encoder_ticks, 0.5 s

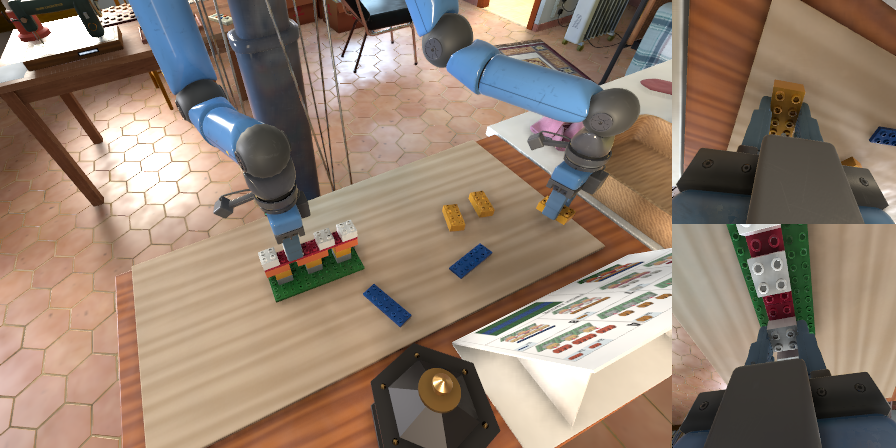R joints -10 1 107 1 -108 -77, 432 -152 902, 0 1 -100, 100 -5 0, 30. L joints 20 26 64 0 -90 -7, 562 387 856, 0 0 -100, 23 -97 0, 30. Torso joints 762. Base. Camera 857 -210 1432, -62 22 -75, 41 91 -7
1936,2059,3264,2055,822,1172,30,2272,2345,2776,2049,1025,1974,30,762,0,0,2048

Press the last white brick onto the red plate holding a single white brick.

1937,2059,3243,2056,841,1172,0,2271,2348,2770,2048,1027,1975,0,762,0,0,2048
